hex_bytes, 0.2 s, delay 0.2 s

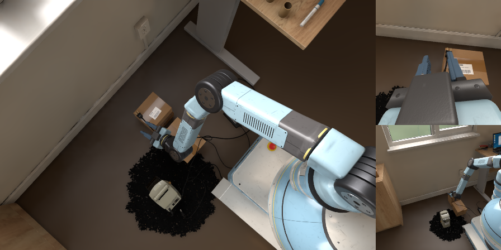R -165 1480 193, -74 46 50, 47 -18 87, 40. Camera 1764, 2 99 14, 100 -2 0

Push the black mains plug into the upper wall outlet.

7F186F8F774472695A92E
